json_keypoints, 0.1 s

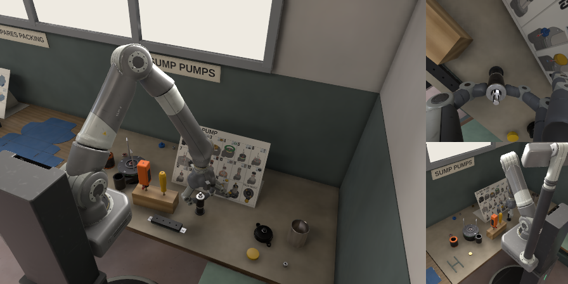R 416 -233 75, 0 0 -100, 77 -64 0, 29, tips 0 -29 157, 30 114 166, 0 24 160, -30 114 165. Base. Camera -397 -571 1029, 76 28 -59, 37 -93 4
{"arm": {"points": [416.0, -232.8, 195.4, 397.2, -217.5, 75.3, 435.2, -249.1, 75.5], "thumb": [0.0, -29.1, 157.5], "index": [30.3, 114.2, 165.5], "middle": [0.0, 23.7, 159.6], "ring": [-30.3, 114.3, 165.2]}, "base": [0.0, 0.0, 0.000]}

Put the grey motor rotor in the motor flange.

{"arm": {"points": [416.1, -232.8, 196.0, 403.0, -222.3, 75.9, 429.6, -244.4, 76.1], "thumb": [0.0, -17.2, 152.5], "index": [30.3, 106.2, 170.5], "middle": [0.0, 5.5, 150.3], "ring": [-30.3, 106.3, 170.2]}, "base": [-0.2, 0.0, 0.000]}
